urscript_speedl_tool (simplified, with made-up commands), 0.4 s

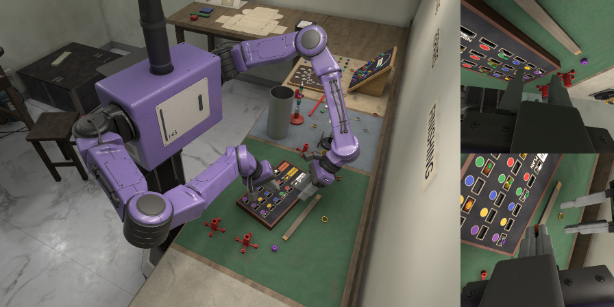R 139 793 641, 59 79 15, 80 -60 3, 5. L 236 818 640, -52 84 -13, -5 -18 -98, 38. Base. Camera 930, -1 70 71, 100 1 0

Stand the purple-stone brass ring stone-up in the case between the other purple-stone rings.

right: speedl(in_tool([0.022, -0.078, -0.003, 0.50, -0.21, 0.69]), a=5)
right: rq_move(254)
left: speedl(in_tool([0.093, 0.023, -0.003, 0.36, 0.35, 1.44]), a=5)
left: rq_move(153)
set_base([0.000, 0.000, 0.000])
